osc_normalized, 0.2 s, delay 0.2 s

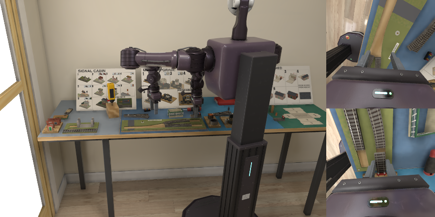R 355 51 59, -1 0 -100, 97 -24 0, 29. L 382 324 115, -1 -1 -100, 100 4 -1, 59. Base. Camera -1077 814 792, 86 -32 -40, -35 -94 1

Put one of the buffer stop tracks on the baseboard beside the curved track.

[0.000, 0.002, -0.005, 0.000, 0.000, 0.000, 1.00, -0.002, 0.002, 0.000, 0.000, 0.000, 0.000, -0.08, 0.000, 0.000, 0.000]
